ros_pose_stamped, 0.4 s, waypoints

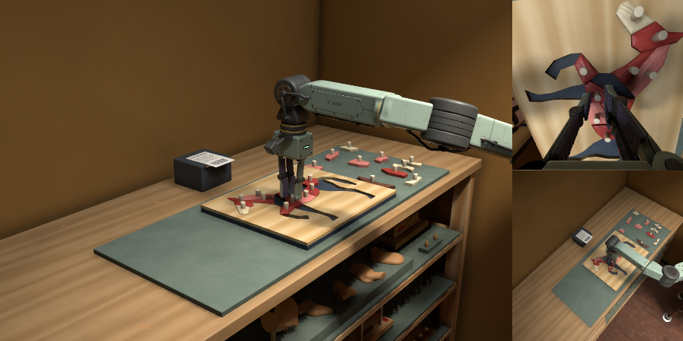R 709 347 64, -1 0 -100, 99 -13 -1, 21. Base. Camera -118 1448 617, 61 -71 -34, -76 -65 0
pose: {position: {x: 0.7090, y: 0.3473, z: 0.0640}, orientation: {x: -0.750, y: -0.661, z: 0.004, w: 0.001}}
gripper: {position: 0.0211}
base: {forward: 0.0000, left: 0.0000, turn_left: 0.000}

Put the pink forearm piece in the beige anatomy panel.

pose: {position: {x: 0.7148, y: 0.3355, z: 0.0927}, orientation: {x: -0.755, y: -0.656, z: 0.004, w: 0.001}}
gripper: {position: 0.0261}
base: {forward: -0.0001, left: 0.0001, turn_left: 0.000}
